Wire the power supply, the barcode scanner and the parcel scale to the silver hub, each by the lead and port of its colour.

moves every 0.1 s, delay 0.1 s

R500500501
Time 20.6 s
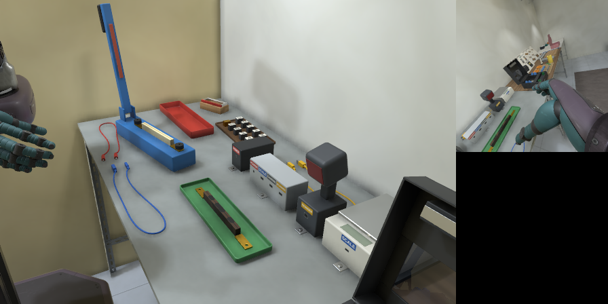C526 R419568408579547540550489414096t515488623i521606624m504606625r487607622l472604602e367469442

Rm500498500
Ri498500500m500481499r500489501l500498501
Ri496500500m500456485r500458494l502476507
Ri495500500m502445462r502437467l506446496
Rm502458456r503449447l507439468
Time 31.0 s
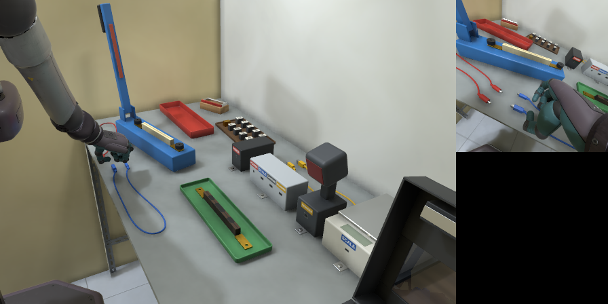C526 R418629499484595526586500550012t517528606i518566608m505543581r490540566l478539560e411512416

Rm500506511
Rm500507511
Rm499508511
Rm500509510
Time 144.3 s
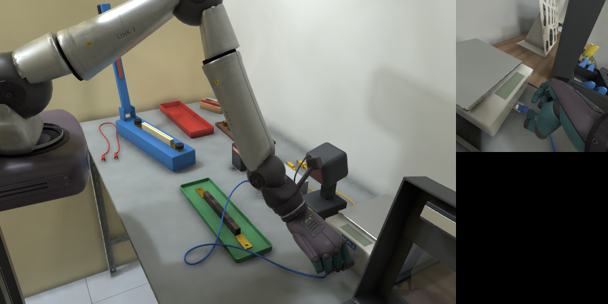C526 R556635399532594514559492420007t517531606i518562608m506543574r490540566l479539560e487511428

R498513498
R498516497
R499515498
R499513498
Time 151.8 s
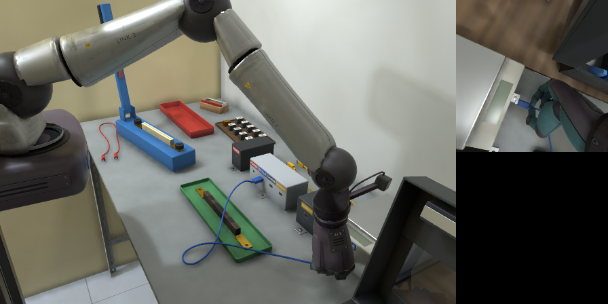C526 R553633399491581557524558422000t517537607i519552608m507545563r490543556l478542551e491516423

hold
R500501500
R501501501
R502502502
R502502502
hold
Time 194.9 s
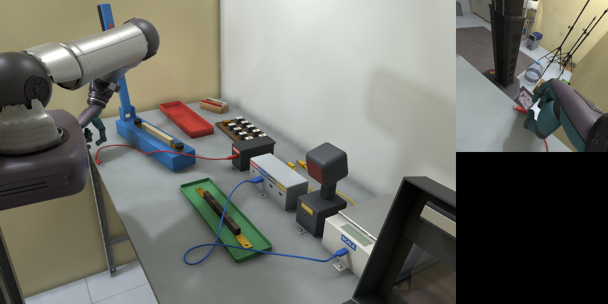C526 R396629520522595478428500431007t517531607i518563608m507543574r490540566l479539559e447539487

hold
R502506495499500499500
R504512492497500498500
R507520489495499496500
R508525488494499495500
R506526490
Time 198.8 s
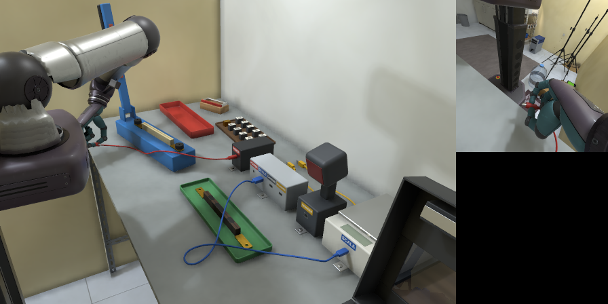C526 R400626516527592472429500430000t518535606i523556607m507545563r490542556l478542551e447537487

hold
Rt504511494r500501499
R501499498
R505496495499498500500
R512490491499496500500
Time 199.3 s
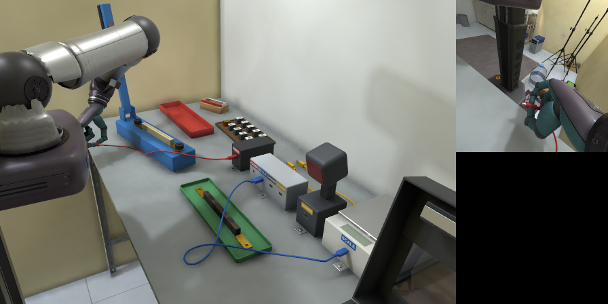C526 R400626516527592472429499430000t519535606i523556608m507545563r490543556l478542551e448537486

R523482486498493501500
R533474481498490501500
R543467476497487501500
R549463472496484501500t503512493i498489493
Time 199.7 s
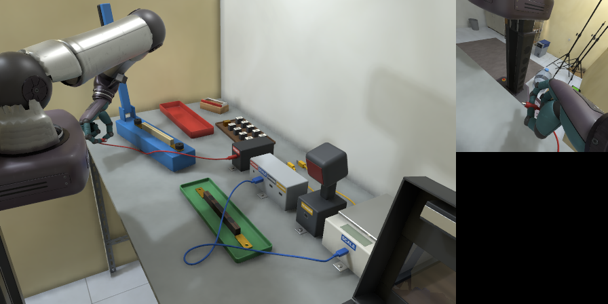C526 R410619511529592473436497423000t519535606i523556608m507545563r490543556l478542551e454531482

R553462469495483501500
R556464468495482501500t504515492i499486492
R558470467495482500500t503517490i500484490
R560477466496481499500t503519488i502482488
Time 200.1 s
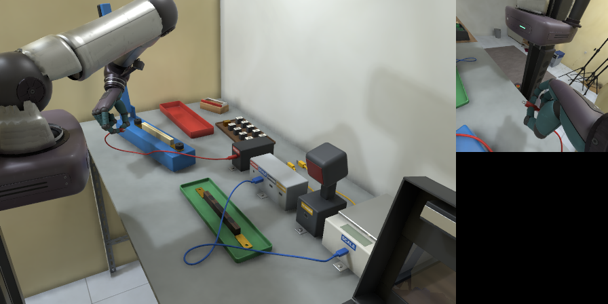C526 R431606500533591475456492411000t521536605i519556608m507545563r490543556l478542551e463520473

R561486465496479497500t502521487i504481487e511476480
R563493464496479496500t502523484i505480485e506475482
R563498465496479496500e499472485
R564500467495480497500e499476485
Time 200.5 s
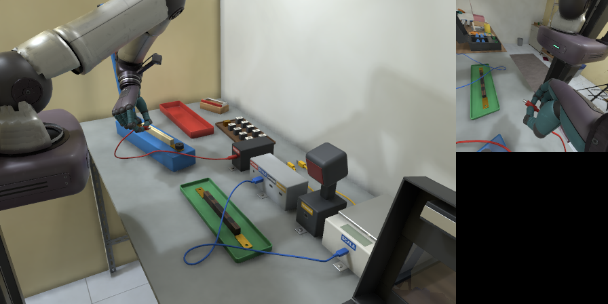C526 R452603489542589480478489403000t522537605i519556608m507545563r490543556l478542551e467509464

R564500471495481498500i505479485
R563500476494483500500
R562500482493486502500
R561500487492488504500
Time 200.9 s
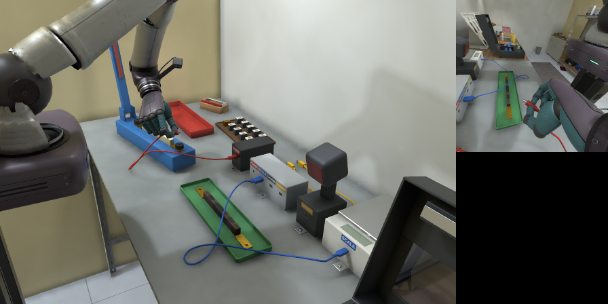C526 R474603482545588482496482402000t522537605i519556608m507545563r490543556l478542551e469503457

R560500490492489505500
R559500491492490505500
R559501491492490505500
R556504492492491505500
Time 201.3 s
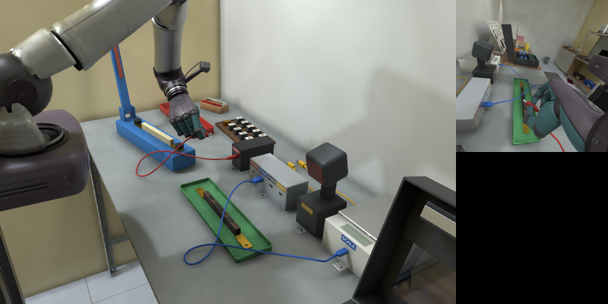C526 R494603479541589479509473404000t522537605i519556608m507545563r490543556l478542551e473504452

R549513492493492504500
R539523494495493503500t500522485i505479484
R527536496497495502500
R518546498498497501500
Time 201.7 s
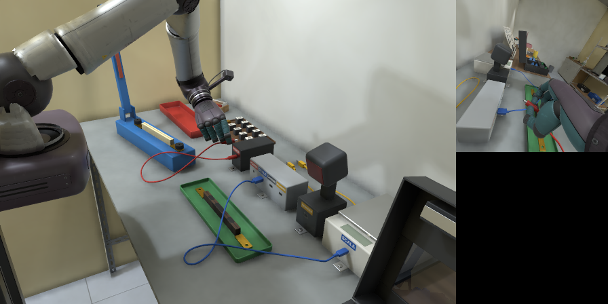C526 R506609478540589476517468407000t521537605i519556608m507545563r490543556l478542551e477510452

R512552500
R510551502t501521485
R510545504t501520486i505480485
R510536504t501522485i506478483
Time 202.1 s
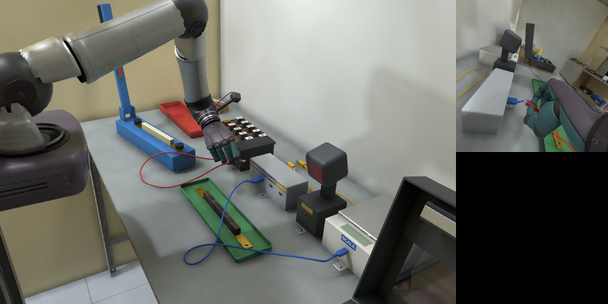C526 R510626479539589475517466407000t521537605i519556608m507545563r490543556l478542551e479523457

R508525503
R506516501t500518489i504482487m500500499l500500499
R503508500t499513492i503486490m500501498r500501498l500501498
Rt498509495i502489493l500501499
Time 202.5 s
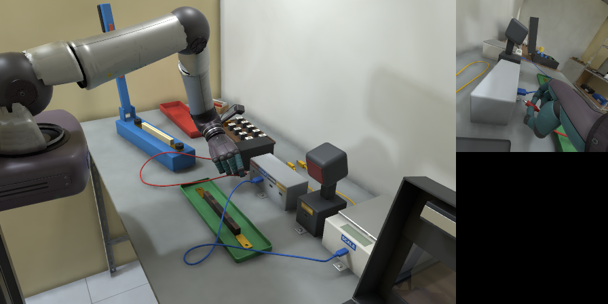C526 R513633480540589476518467407000t520536606i519556608m507546561r490544555l478542550e479530459

Rm499500500r500501500
Rm500499501r500500501l500499501
hold
Rt503511494i496491494l501499501
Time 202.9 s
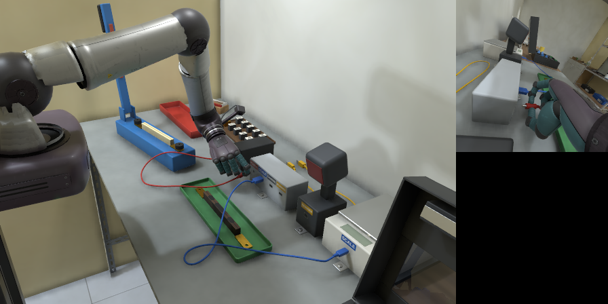C526 R513633480540589476518467407000t516536606i525554607m507545562r490544555l477542550e479530459

hold
hold
Rt505511494m500500501
hold
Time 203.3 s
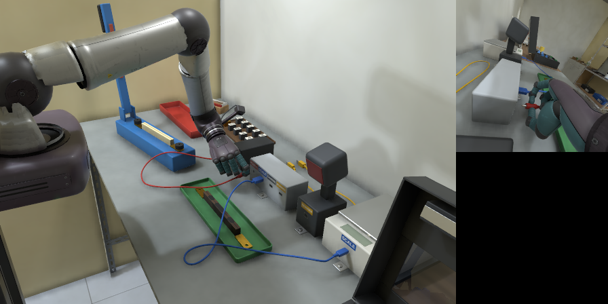C526 R513633480540589476518467407000t517535606i524555607m507545562r490544555l478542551e479530459

hold
hold
hold
hold
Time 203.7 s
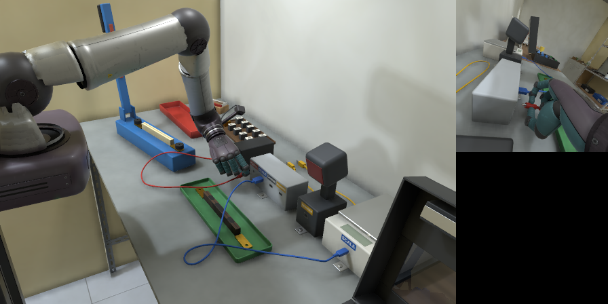C526 R513633480540589476518467407000t518535606i524555607m507545563r490544555l478542551e479530459

hold
R499500498501501502500
R500500499502503505500t504512493i497489493
R501500499504506509500
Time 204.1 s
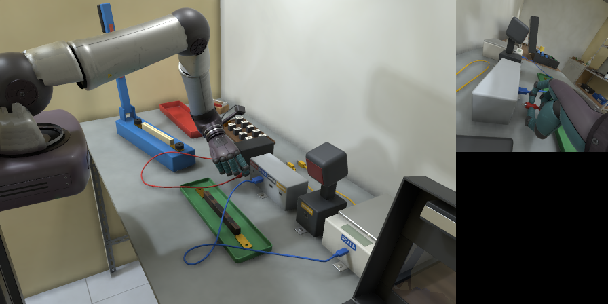C526 R512633480538590476517468407000t518535606i523555607m507545563r490544555l478542551e480530458

R502500499505508512500
R502500499505508512500i500490494
R501500499504507509500
R500500499502504505500t502511494i501491495
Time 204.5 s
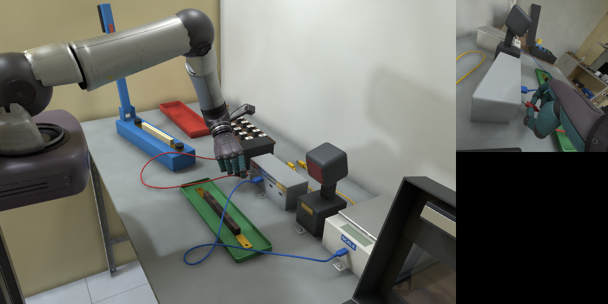C526 R513633481523595478512475404000t521535606i519556608m507545563r490544555l478542551e482530454

hold
R500500499500501501500
hold
hold
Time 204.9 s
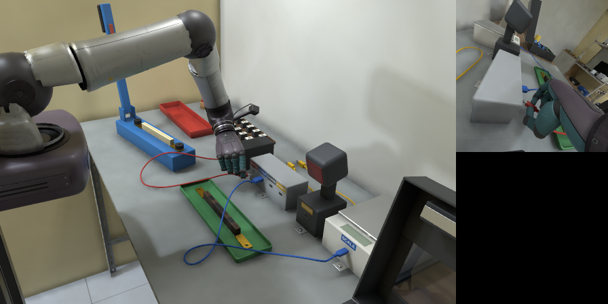C526 R513633481521595478511475404000t521535606i519556608m507545563r490544555l478542551e483530453

R499500498
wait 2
R499500498499497499500t500511495
R499500498498493499500
R499500498496487498500
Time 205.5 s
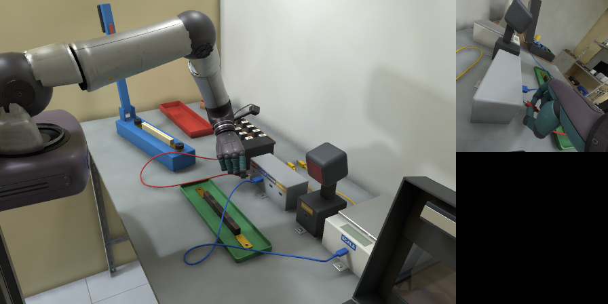C526 R513633481522595478512475404000t521535606i519556608m507545563r490544555l478542551e483530454

R500500498494482497500
R499500498493478496500
R499500498492476496500
R499499498492476495500
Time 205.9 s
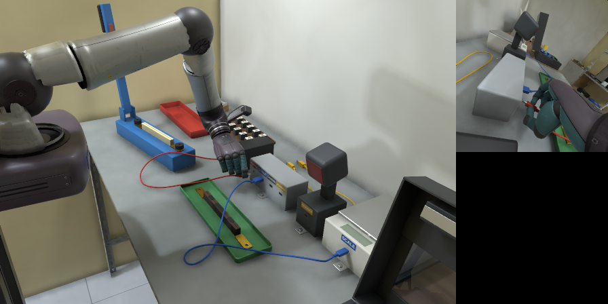C526 R513633480531592476533466412000t521535606i519556608m507545563r490544555l478542551e480528457

R499500498493477496500
R499500498494481497500
R500500497495486498500
R500500498497492498500t499511494i502490494
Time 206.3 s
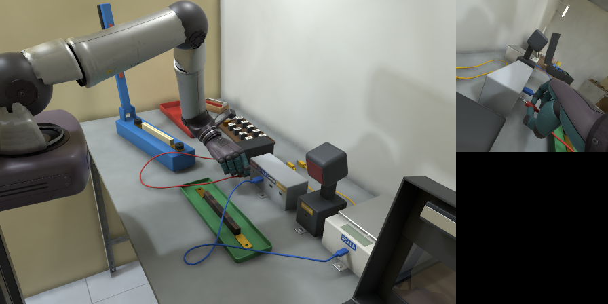C526 R513633480539589478550459424000t521535606i519556608m507545563r490544555l478542551e478526459

R499500498499496499500
R499500499
hold
hold
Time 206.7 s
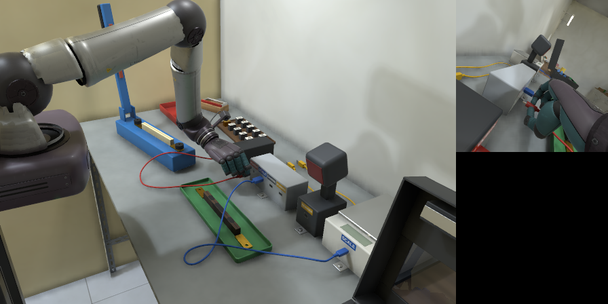C526 R513633480541588478553457427000t520536606i519556608m507545563r490544555l478542551e477525460

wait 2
R501499499501501499500
R503499499501501497500
R505499500
R505500501
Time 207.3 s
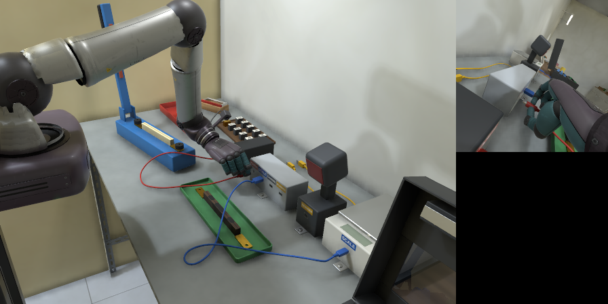C526 R515633481543588479552457426000t520536606i519556608m507545563r490544555l478542551e477526460

R505500501
R504500501
R503500501
R503500500
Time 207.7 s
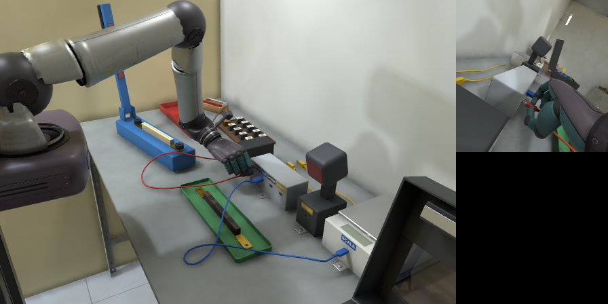C526 R516633481543588479552456426000t520536606i519556608m507545563r490544555l478542551e477526460

R502500500
R502500500
R502500500t499510495
R502500500501500500500
